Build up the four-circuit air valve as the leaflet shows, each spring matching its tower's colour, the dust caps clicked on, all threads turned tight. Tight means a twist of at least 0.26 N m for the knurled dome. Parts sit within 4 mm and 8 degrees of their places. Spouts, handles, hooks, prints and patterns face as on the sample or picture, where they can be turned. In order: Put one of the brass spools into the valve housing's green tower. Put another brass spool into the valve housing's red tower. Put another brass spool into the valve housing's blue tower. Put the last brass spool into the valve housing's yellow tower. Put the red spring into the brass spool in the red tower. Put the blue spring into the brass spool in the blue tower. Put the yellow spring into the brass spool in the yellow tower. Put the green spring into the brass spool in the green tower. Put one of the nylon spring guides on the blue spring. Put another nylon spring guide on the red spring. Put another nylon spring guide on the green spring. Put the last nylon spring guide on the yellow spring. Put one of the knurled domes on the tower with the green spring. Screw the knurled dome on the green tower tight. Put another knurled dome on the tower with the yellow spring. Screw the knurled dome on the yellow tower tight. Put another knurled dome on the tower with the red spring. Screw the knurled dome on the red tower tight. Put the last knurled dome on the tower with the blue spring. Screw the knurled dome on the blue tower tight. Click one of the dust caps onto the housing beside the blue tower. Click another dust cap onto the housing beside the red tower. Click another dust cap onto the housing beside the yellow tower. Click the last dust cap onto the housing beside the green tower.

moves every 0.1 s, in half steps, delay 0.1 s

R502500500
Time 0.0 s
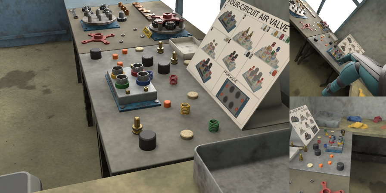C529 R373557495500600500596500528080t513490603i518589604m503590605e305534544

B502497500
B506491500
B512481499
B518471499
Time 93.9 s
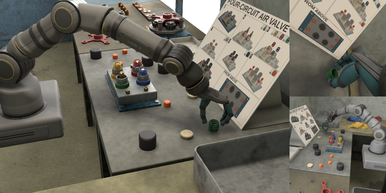C529 R545636447500600500600500492034t513514605i520562605m505561606e449567474

Rt500505500i500495500m500494500
Rt500505500i500494500m500494500
Rt500506500i500494500m500494500
Rt500500499i500494500m500499499
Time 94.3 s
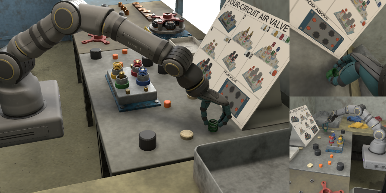C529 R545637447501600500600499492024t513518605i520555606m505555606e449567474

Rt500503499i500498500m500497499
Rt500508498i499498499m500495498
Rt501513498i499497499m500494498
hold
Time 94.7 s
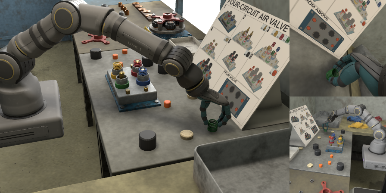C529 R545637447501600500600499492023t513518605i520553606m506554606e449567474

Rt500511498
R500496500
R500488500
R498472502500498500500
R493452505500496500500
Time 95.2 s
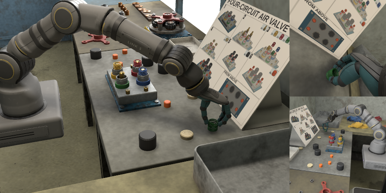C529 R545636447500600500600500492022t513519605i520554606m506554606e449567474

R481434515500490500500
R462424529500486502500
R440426545500482502500
R421438560500482500500
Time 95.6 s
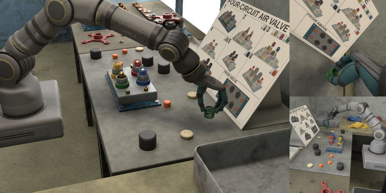C529 R541625450500600499600500498022t513519605i520554606m506554606e445562475

R407454572502480500500t501512497i499495498m499493497
R399468578502480500500t501513497
R395478580502480502500m499492497
R395482581500480502500
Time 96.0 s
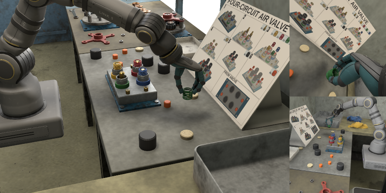C529 R526617462501600500600499509022t513519605i520553605m505554606e430549479

R395484581500480502500
R397484582500480502500
R397484580502480502500
R397484582502480502500
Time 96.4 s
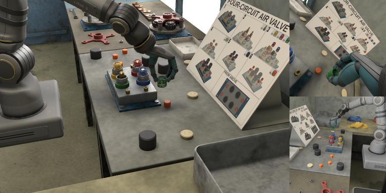C529 R508614476501600499598499520022t513519605i520553605m505554606e413542483

R397484580502480502500
R397486578500480502500
R406490574500480502500
R416494563502480502500
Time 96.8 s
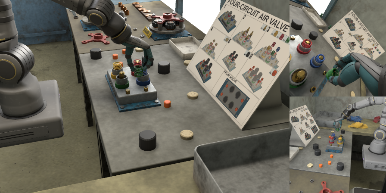C529 R491612489501600499595499532022t513519605i520553605m505554606e395540486

R433500552502482502500
R450504539502484502500
R468508526
R483508513500494502500t499513497
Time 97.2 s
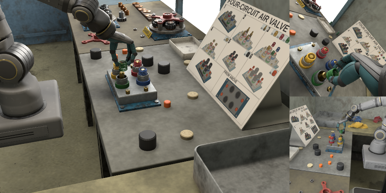C529 R479612498500600500591500541022t513519605i520553605m505554606e383541487

R495506505
hold
hold
hold
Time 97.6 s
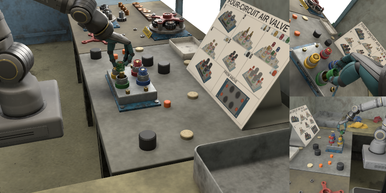C529 R478613499500600500591501542022t512519605i520553605m505554606e381542487

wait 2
R502502500
R504504501
R506508501
R506510501
R504512501
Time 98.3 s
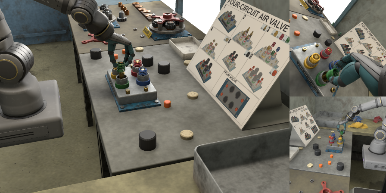C529 R478613500500600500591501542022t512519605i520553605m505554606e382541487

R502512500
R502512500
R502512500
R502512498500508500500
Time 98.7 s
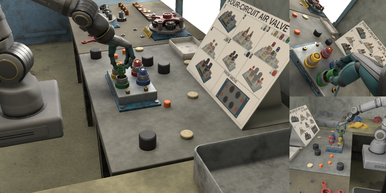C529 R478616500499600500591501542022t512519605i520553605m505554606e383541487

R502512498500524500500
R502510498500538500500
R502510498500546500500
R502510498500548500500
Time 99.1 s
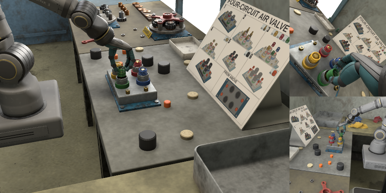C529 R478618500499600500596501529022t512519605i520553605m505554606e382541488

R502510498500550500500
R502510498500542500500
R502510498
R500512500
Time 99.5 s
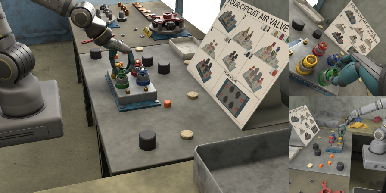C529 R479619499499600500600501503022t512519605i520553605m505554606e380542495

R500512500
hold
R502504498
R502502498
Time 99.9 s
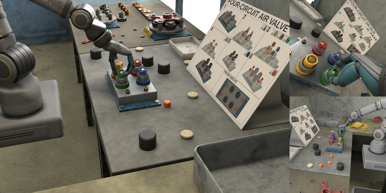C529 R478621500499600500600501500022t512519605i520553605m505554606e381542496

hold
Rt501513497
hold
Rt501510498i500496499m500494498
R502500500500498500500t500503500i500499500m500498500
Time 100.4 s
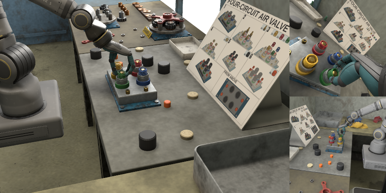C529 R478621499499600500600501501022t512519605i520553605m505554606e381542496

Rt500499500i500501500m500501500
R502500500500496500500t500499500i500501500m500501500
Rt500499500i500502500m500502500
Rt500498500i500503500m500503500
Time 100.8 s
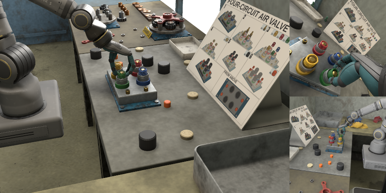C529 R478621500500600500600500502025t512517605i520555605m505555606e381542495

Rt500495500i500507500m500507500
Ri500508500m500508499
Rt500499500
R500496498
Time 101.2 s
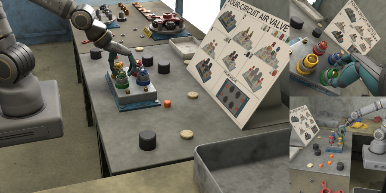C529 R479621500499600500600501502037t512513605i520562605m505563606e381542495

R500488498t500496500i500507500m501506500
R505480493t500491500i500510500m501509500
R513470484
R527470466
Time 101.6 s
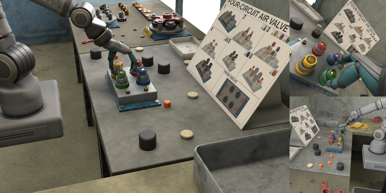C529 R479619499500600500600500503050t512508605i520571605m506571605e381542495

R545478446
R562490422
R575502407500498500500
R581510396
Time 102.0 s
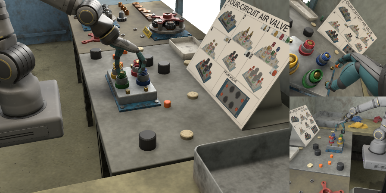C529 R486615490499600500600501503055t512505605i520573605m506573605e386541493

R584514392500498498500
R586516390500498498500
R587516388498496498500
R587516388
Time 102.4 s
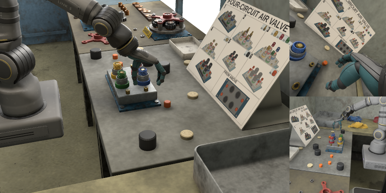C529 R500618472499600501600501504056t512505605i520573605m506573605e403540485

R587518388498496500500
R584522392
R581532397500498498500
R573544408500498498500
